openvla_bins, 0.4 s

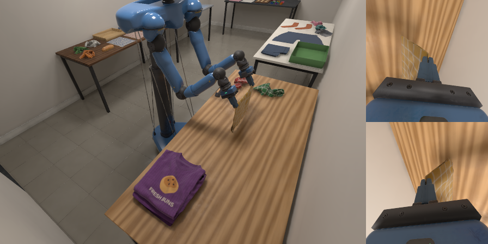R 328 -104 1166, 51 81 30, -64 13 76, 2. L 495 -272 1340, 51 80 31, 65 -12 -75, 3. Base. Camera 1798, -4 -73 -68

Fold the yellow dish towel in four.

115 139 151 133 123 133 0 115 137 151 132 123 132 13 128 128 128
